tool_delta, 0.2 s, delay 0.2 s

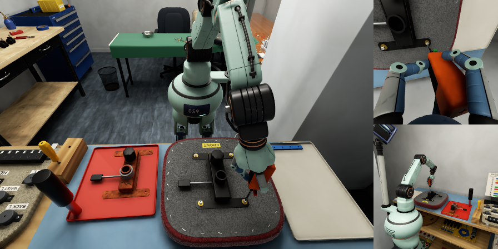R 196 448 259, 28 96 -8, 84 -28 -47, 38, tips 0 -21 143, 34 2 144, -14 22 144. Base. Camera 679, 1 68 73, 100 -1 0

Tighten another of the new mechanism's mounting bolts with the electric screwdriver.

R500497510500500500484t498519490i459494482m519475484 B500500500
